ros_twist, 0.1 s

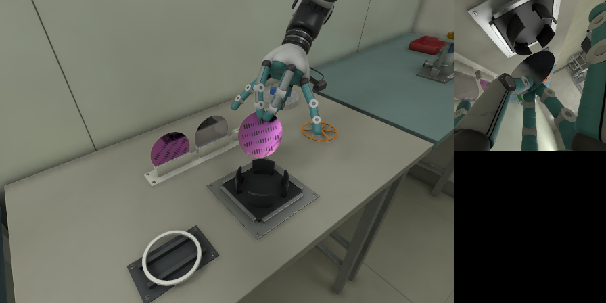R 576 90 148, -28 68 -68, -22 64 74, 1, tips 0 -7 146, 101 -33 138, 6 6 148, -6 6 147, -101 -33 138. Base. Camera 199 421 440, 67 -41 -62, -54 -84 -4

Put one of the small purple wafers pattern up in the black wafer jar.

twist: {linear: {x: -0.079, y: 0.024, z: -0.043}, angular: {x: 0.49, y: 0.11, z: -0.51}}
gripper: {position: 0.000}
thumb: {thumb_x: 0.000, thumb_y: 0.000, thumb_z: 0.000}
index: {index_x: 0.000, index_y: 0.000, index_z: 0.000}
middle: {middle_x: 0.000, middle_y: 0.000, middle_z: 0.000}
ring: {ring_x: 0.000, ring_y: 0.000, ring_z: 0.000}
little: {little_x: 0.000, little_y: 0.000, little_z: 0.000}
cmd_vel: {linear: {x: 0.000, y: 0.000}, angular: {z: 0.00}}
